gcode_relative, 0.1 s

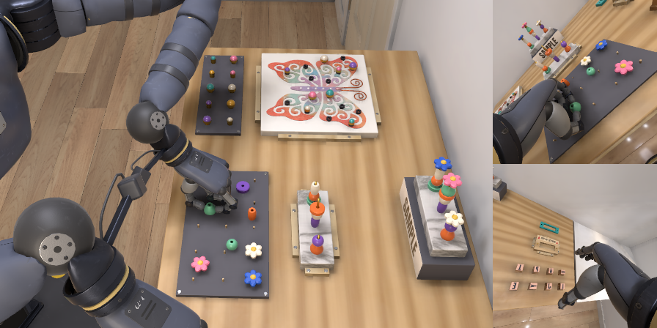R 588 -185 243, 0 0 -100, 100 0 0, 96, tips 15 -12 123, 21 106 124, 4 106 125, -13 107 122, -28 104 102. L 432 191 3, 3 0 -100, -98 -19 -3, 9, tips 18 -29 106, 18 -63 108, 6 -43 68, -9 -40 60, -21 -40 55. Camera 782 -426 890, -28 62 -73, 91 41 0

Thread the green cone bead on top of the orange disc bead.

T2 G91 G1 X3.5 Y0.2 Z11.7 A0.0 B0.0 C-0.5 S0.0
